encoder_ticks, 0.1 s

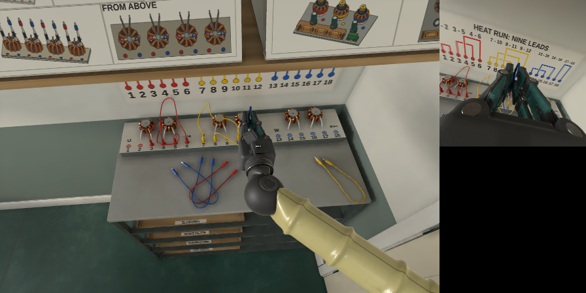R joints 130 64 65 130 32 47 84, 751 -208 399, 95 26 -18, 26 -96 -3, 10. Torso joints 591. Base. Camera 302 -233 965, 53 13 -84, 20 -98 -3
3531,2778,2783,3530,2416,2581,3009,10,591,0,0,2048

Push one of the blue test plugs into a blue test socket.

3530,2787,2810,3532,2328,2582,3042,7,591,0,0,2048
